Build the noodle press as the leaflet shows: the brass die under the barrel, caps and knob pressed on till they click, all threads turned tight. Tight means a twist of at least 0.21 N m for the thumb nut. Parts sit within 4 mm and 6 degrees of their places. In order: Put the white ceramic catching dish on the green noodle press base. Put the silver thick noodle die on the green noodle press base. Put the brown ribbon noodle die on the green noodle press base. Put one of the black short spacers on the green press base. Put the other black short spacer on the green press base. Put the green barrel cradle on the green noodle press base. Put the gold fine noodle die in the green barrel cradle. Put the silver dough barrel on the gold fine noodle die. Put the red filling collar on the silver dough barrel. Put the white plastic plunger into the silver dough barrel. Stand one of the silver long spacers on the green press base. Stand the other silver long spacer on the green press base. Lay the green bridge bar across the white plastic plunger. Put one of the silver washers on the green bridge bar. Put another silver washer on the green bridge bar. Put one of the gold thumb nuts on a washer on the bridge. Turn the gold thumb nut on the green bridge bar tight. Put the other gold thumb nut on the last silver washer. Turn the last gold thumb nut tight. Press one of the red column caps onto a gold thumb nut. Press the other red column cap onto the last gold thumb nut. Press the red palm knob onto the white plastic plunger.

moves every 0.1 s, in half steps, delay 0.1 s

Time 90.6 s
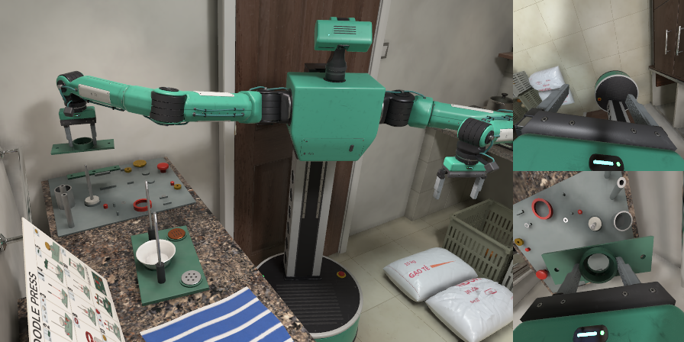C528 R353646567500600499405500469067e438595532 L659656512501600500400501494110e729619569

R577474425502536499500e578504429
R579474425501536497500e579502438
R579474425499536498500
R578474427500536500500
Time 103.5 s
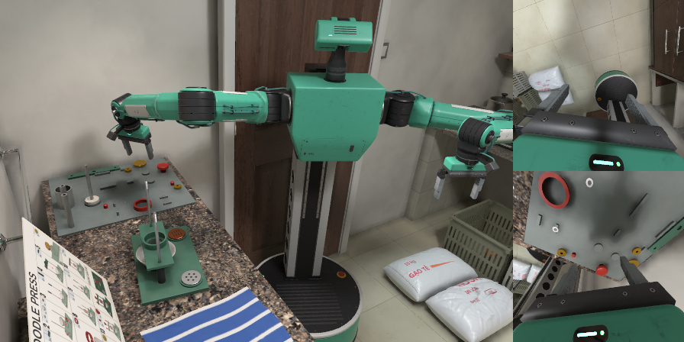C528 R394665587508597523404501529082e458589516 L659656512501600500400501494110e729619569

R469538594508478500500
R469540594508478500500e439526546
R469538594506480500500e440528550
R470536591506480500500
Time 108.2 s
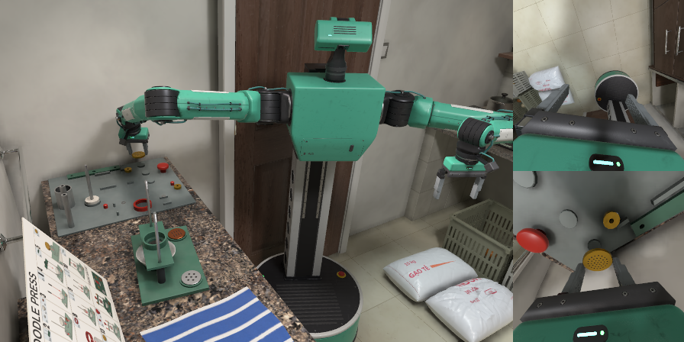C528 R380682629499594534400501496055e431597540 L659656512501600500400501494110e729619569

R519408452500512500500
R525420438500516500500
R529436424500518500500
R532450415500522500500
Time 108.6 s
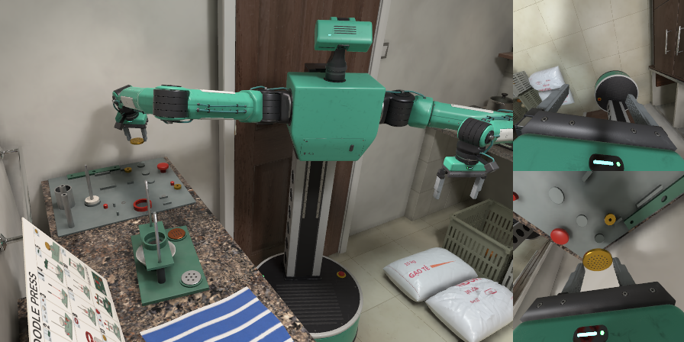C528 R384662618502594534400500504055e440592530 L659656512501600500400501494110e729619569

R536464407500524500500e567510439
R537472405499524498500e566514444
R535474405499522498500e566510450
R535474403498522501500e567508454
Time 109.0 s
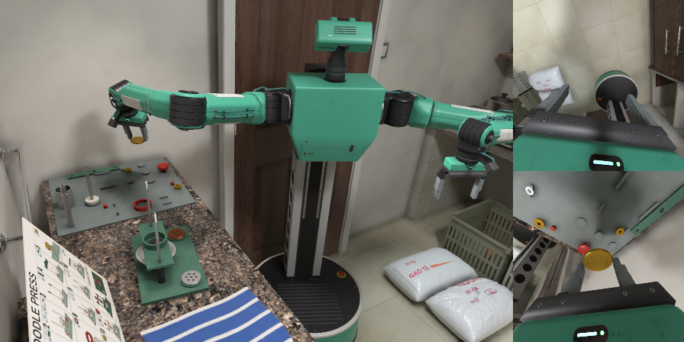C528 R391653598507594534402500521055e454593517 L659657512501600500400501494110e729619569

R537476403498524501500
R537476403500524500500
R535474403500524500500
R535474403497524499500
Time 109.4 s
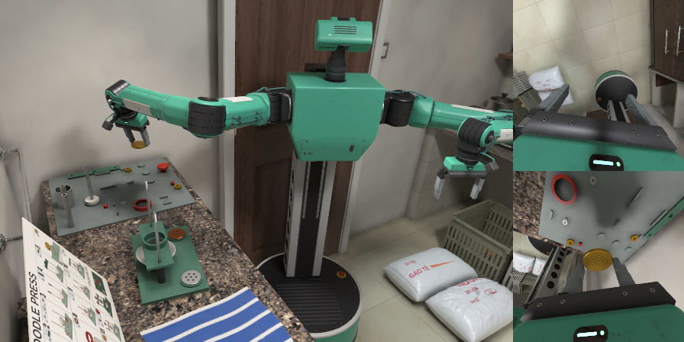C528 R399648577512594532407500537055e469595508 L659656512501600500400501494110e729619569

R534474401497524499500
R534474401500524500500
R535474403500524500500
R534476401499524498500
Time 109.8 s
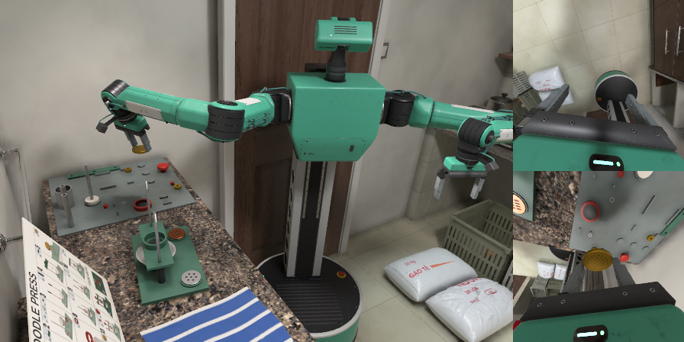C528 R408641552518594529417499555055e484595503 L659656512501600500400501494110e729619569

R534476401497524499500e546478494
R534476401498524501500e547452502
R535474403500522500500e545432511
R536472401500522500500e540434515
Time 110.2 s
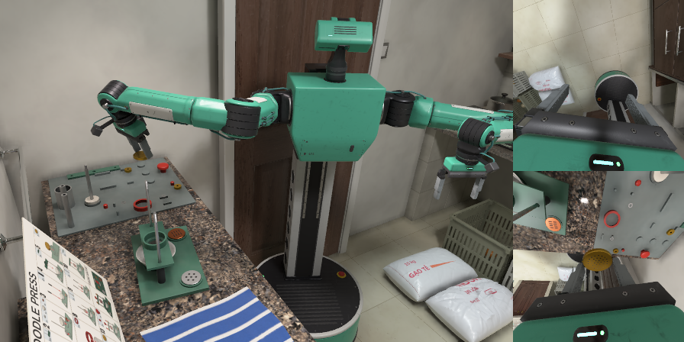C528 R414637533523594525426500568055e492590502 L659657512501600500400501494110e729619569

R534472401498524501500e531436520
R532474402498524501500e524440522
R532474402497522499500e515448521
R535474403497522499500e510460518
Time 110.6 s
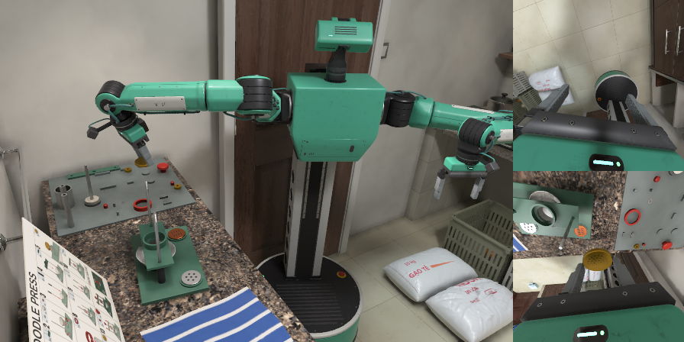C528 R423630508527594521441499581055e500573507 L659656512501600500400501494110e729619569

R534482401500524500500e505470515
R533496404500524500500e501492504
R529524411498522501500e501520489
R524554423498520501500
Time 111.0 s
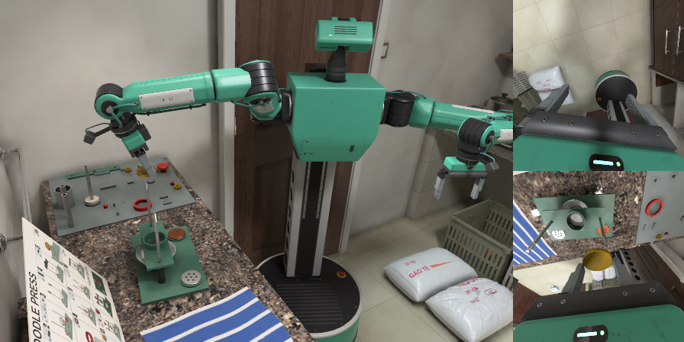C528 R431628487530594516456499590055e501571508 L659656512501600500400501494110e729619569

R517580448497514499500
R508598472
R502606493500504500500
R499602503
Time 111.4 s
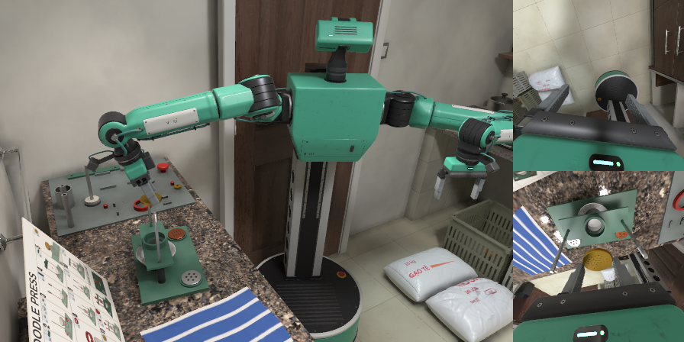C528 R434643476532594513463500593055e501578505 L659657512501600500400501494110e729619569

R499590504
R499574504
R499556504
R499538503
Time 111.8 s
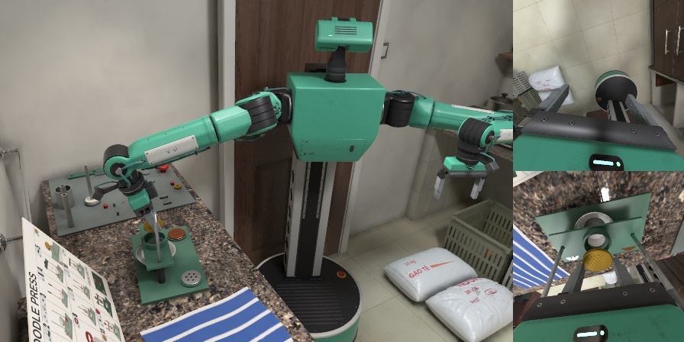C528 R434664476532594513464500593055e501589501 L659656512501600500400501494110e729619569

R501520502
hold
hold
hold
